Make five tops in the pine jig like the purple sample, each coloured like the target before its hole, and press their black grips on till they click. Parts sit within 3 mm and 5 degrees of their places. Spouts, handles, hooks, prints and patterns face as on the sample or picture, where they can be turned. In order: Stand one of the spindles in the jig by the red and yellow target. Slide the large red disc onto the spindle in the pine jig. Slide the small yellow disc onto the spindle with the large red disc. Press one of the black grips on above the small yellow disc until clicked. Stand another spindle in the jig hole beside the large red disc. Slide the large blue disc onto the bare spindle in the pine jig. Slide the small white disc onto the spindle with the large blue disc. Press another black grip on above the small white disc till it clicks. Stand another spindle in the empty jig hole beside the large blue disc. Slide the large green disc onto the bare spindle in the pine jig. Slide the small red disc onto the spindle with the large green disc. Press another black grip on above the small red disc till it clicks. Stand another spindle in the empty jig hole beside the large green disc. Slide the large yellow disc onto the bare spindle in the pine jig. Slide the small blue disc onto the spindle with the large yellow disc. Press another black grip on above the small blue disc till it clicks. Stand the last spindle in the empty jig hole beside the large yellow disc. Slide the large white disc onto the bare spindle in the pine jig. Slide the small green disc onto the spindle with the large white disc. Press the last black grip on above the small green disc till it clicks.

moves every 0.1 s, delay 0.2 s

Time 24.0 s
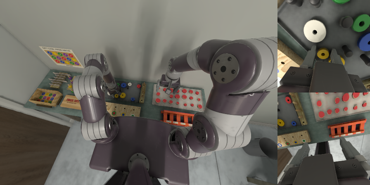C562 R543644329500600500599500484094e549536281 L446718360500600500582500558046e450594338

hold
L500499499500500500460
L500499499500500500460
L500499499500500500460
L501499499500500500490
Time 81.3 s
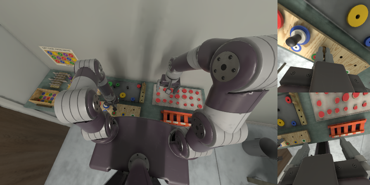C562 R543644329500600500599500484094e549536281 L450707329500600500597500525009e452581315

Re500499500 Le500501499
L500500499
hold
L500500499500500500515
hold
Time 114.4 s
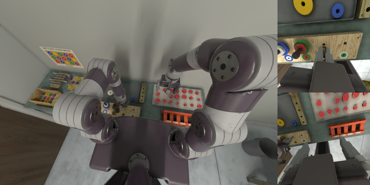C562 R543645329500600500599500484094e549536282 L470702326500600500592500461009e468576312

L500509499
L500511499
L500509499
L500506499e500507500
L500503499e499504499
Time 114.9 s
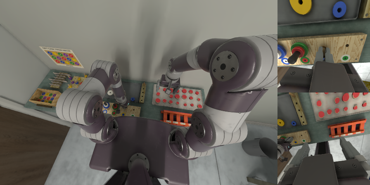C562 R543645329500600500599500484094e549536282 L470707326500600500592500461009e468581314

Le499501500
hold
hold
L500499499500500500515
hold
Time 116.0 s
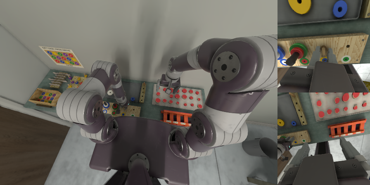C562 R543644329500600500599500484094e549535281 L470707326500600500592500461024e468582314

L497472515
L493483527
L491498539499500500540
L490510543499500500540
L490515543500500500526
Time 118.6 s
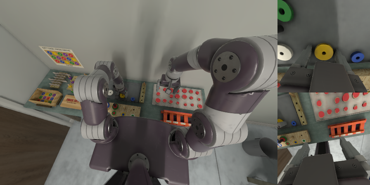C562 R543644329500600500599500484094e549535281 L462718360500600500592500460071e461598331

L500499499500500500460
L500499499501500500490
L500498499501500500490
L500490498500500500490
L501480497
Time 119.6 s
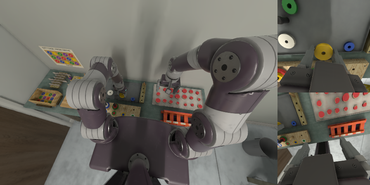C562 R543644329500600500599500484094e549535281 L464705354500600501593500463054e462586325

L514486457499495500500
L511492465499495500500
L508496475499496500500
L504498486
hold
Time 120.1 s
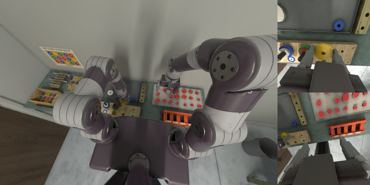C562 R543645329500600500599500484094e549536282 L471697334500600501596500472054e467574313

hold
hold
L499501492
L497503485
L496505483
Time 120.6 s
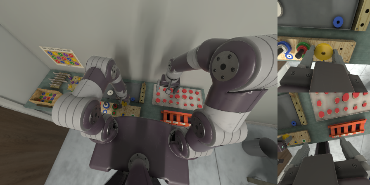C562 R543645329500600500599500484094e549536282 L472697331500600500596500473054e468574311

L496505486
L498506492
L499506497
L500507499
L500507499
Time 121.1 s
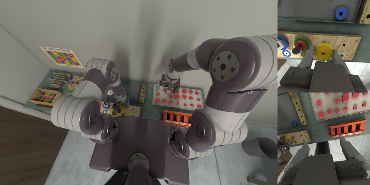C562 R543645329500600500599500484094e549536282 L470700326500600500596500473054e467575311

L500510499
L500514499
L500517499
L500518499
L500513499
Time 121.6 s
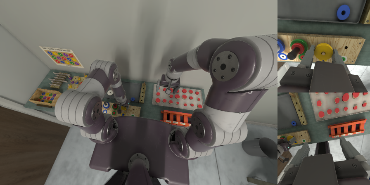C562 R543645329500600500599500484094e549536282 L470708326500600500596500473054e468582314

L500507499
hold
hold
hold
L500500499500500500512
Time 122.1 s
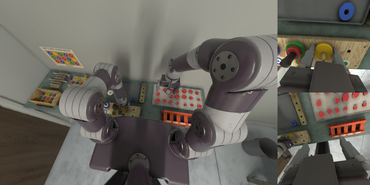C562 R543645329500600500599500484094e549536282 L470712326500600500596500473054e468585316

hold
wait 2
L500498499
L500491499
L502483501
L508481510
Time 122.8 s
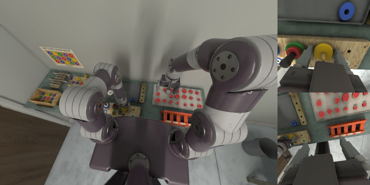C562 R543645329500600500599500484094e549536282 L470712326500600500596500473066e468585315

L515483521500500500485
L521492531500498500500
L524501536500496500500
L524506536500494500500
L523506534500493500500
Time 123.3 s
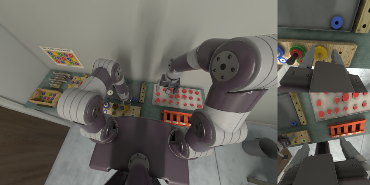C562 R543644329500600500599500484094e549536282 L476704335500600500596500474051e471580316

L518504526500493499500
L513503518501494499500
L506501509
L502500502
hold
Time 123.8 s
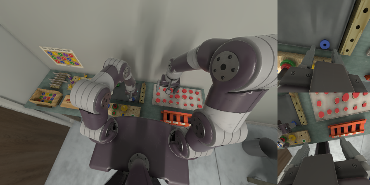C562 R543645329500600500599500484094e548536281 L486707350500600500599500485051e477586322

hold
L500509499
L500518499
L500523499
L499523499
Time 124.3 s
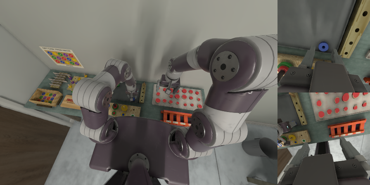C562 R543645329500600500599500484094e549536282 L487711351500600500599500485051e477590323

L499517498
L500509499
hold
L500500499
hold
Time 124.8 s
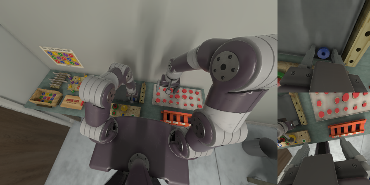C562 R543645329500600500599500484094e549536282 L487719351500600500599500485051e478597325

hold
L500499499500500500460
L500499499500500500460
L500499499500500500460
L500499499500500500490
L500498499500500500490
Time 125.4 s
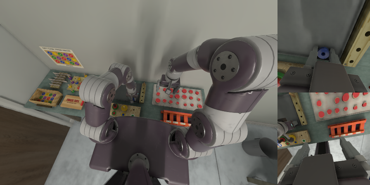C562 R543645329500600500599500484094e549536282 L487719351500600500599500485036e478597325

L499491499500500500490
L498482498
L495472493500501500500
L490465486500503500500
L483466477500504500500
L478470470499505501500
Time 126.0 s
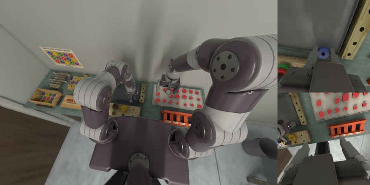C562 R543645329500600500599500484094e549536281 L485710349500600501599500484036e477590323

L475478467499505501500e484477477
L476485469499505500500
L480492474499504500500
L486496481499503501500
L493498489
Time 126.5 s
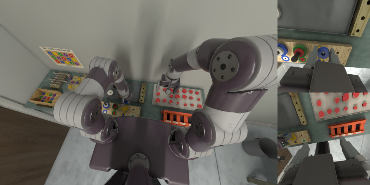C562 R543645329500600500599500484094e549536282 L474698334501600501597499476036e469575313

L498499496500501500500
hold
hold
L498501495
L497503491
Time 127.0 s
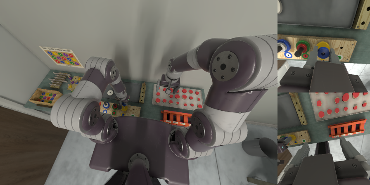C562 R543645329500600500599500484094e549536282 L471697331500600500596500474036e467573310

L497504490
L498505491
L499506494
L500506497
L500506499
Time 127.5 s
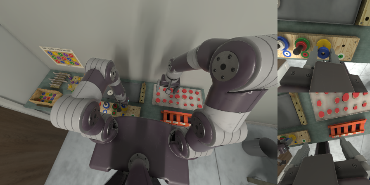C562 R543645329500600500599500484094e549536282 L470700327500600500596500474036e467575310

L500507500
L500512499
L500516499
L500515499
L500510499
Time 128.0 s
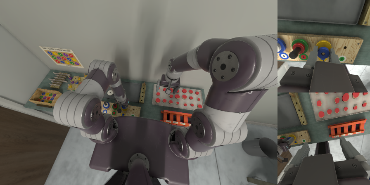C562 R543645329500600500599500484094e549536282 L470705327500600500596500474036e467579312

hold
hold
L500500499
hold
L500500499500500500511
hold
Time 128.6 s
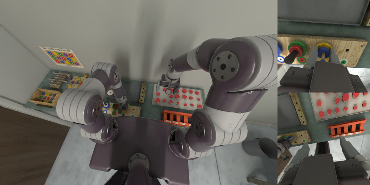C562 R543645329500600500599500484094e549536282 L470709327500600500596500474036e468583314

hold
hold
L500498500
L500488500
L499478502
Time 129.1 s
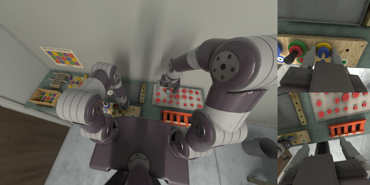C562 R543645329500600500599500484094e549536282 L470709327500600500596500474047e468583314

L494472510
L487473522500501500489
L481481534500502500500
L477492542500503500500
L476500545500503501500
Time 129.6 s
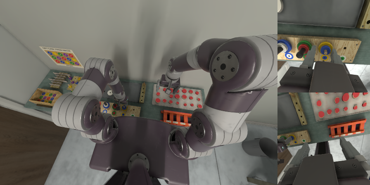C562 R543645329500600500599500484094e549536282 L468698332501600500596500473039e464574312

L475505546500503501500
L475508545
L476510544501502501500
L476512544501503501500
L476513544501503500500
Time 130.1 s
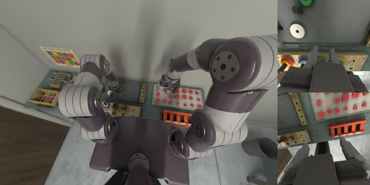C562 R543645329500600500599500484094e549536282 L455699354501600499595499469036e456580322

L477513541501503500500
L479512537
L484508528501502501500
L489505520501502501500
L495502510
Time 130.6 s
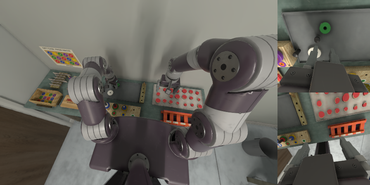C562 R543645329500600500599500484094e549536281 L442706378501600499593499464036e448596334

L499500503
hold
hold
hold
hold
L501499499
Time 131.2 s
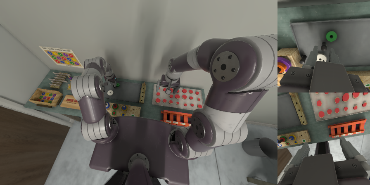C562 R543645329500600500599500484094e549536281 L439707382500600500593500462036e448598335

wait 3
L501506499
L501513499
L500517499
L500516499
L500512499
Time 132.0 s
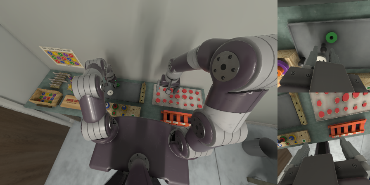C562 R543645329500600500599500484094e549536281 L440711382500600500593500462036e448600336

L501507499
hold
hold
L500499499
hold
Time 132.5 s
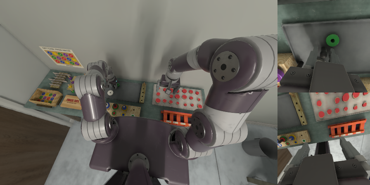C562 R543645329500600500599500484094e549536281 L440716382500600500593500462036e448605337

hold
hold
L501498499500500500464
hold
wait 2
L500495499
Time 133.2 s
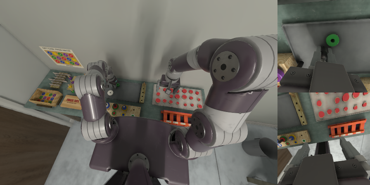C562 R543645329500600500599500484094e549536281 L440716382500600500593500462020e448605337

L501486497
L505478491
L511472481
L517472470
L521476462
L524481458e513473475
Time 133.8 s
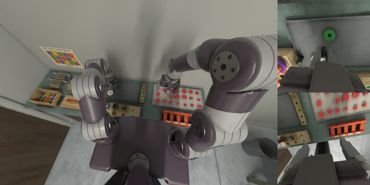C562 R543645329500600500599500484094e549536281 L442708378500600501593500462020e449596334

Re499501500 L524485457e514476475
L525488455
L525490454
L525492454
L525493454
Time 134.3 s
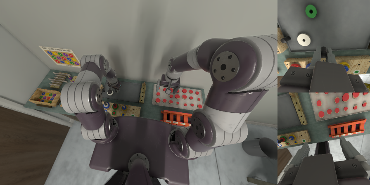C562 R543644329500600500599500484094e549536282 L454698358500600501593501462020e456581322

L524494457
L523495459
L519497465
L514499473
L509499483
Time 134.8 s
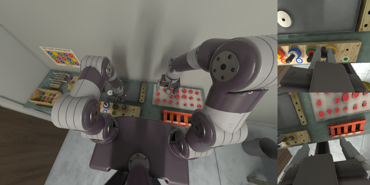C562 R543644329500600500599500484094e549536282 L468694334500600501593501462020e465571309

L504499492
hold
hold
L498503495
L497507491
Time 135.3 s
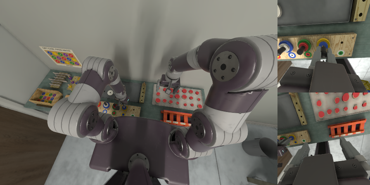C562 R543644329500600500599500484094e549536282 L471694328500600500593500462020e467571307

L498508493
L499507497
L500506499
L500506499
L500509499
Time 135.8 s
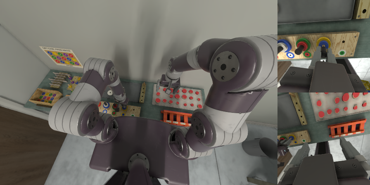C562 R543644329500600500599500484094e549536282 L470698326500600500593500462020e467573309

L500511499
L500511499
L500510499
L500510499
L500511499
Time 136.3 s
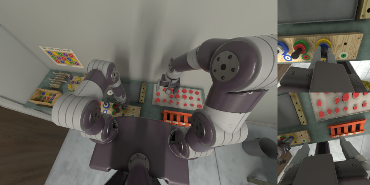C562 R543644329500600500599500484094e549536282 L470703326500600500593500462020e467577311

hold
hold
hold
hold
L499502499
